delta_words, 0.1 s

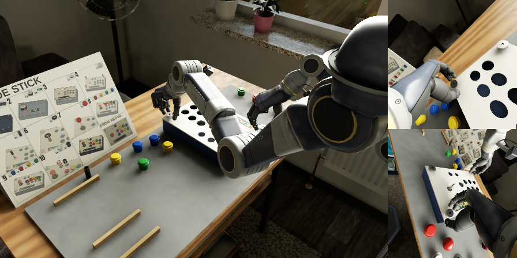R 236 632 824, 0 100 1, -100 0 3, 32, tips 15 24 124, 24 70 125, 6 70 125, -10 40 61, -22 39 56. L -68 633 885, 0 100 0, 62 0 -78, 32, tips 16 -23 124, 24 -70 125, 6 -70 125, -10 -40 62, -22 -40 55. Base. Camera 715, 1 62 78, 100 -2 0

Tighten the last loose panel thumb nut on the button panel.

R down 1 near 1 ccw 23 close 8t500505500i500492500m500495500r500500505l501500504 L left 1 away 1 ccw 23 close 6t499495500i500505500m500505500r500500504l501501505 B500500500
